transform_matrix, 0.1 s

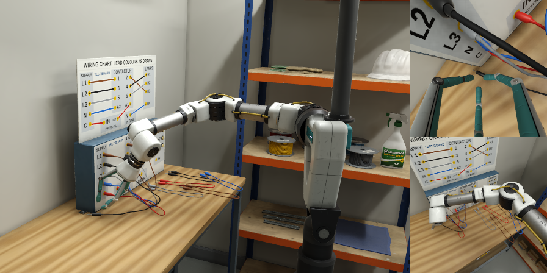R 774 -110 908, 58 -2 -82, -82 4 -58, 27, tips 0 -20 199, 18 10 199, -17 10 199. Base. Camera 269 1229 1525, 10 -97 -24, -99 -11 5
matrix: -0.042 -0.816 0.576 0.774 -0.999 0.037 -0.021 -0.110 -0.005 -0.577 -0.817 0.908; gripper: 0.027; thumb: 0.000 -0.020 0.199; index: 0.018 0.010 0.199; middle: -0.017 0.010 0.199
base: 0.000 0.000 0.000

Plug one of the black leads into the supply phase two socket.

matrix: -0.034 -0.851 0.524 0.773 -0.999 0.024 -0.025 -0.116 0.008 -0.524 -0.852 0.901; middle: -0.017 0.010 0.200
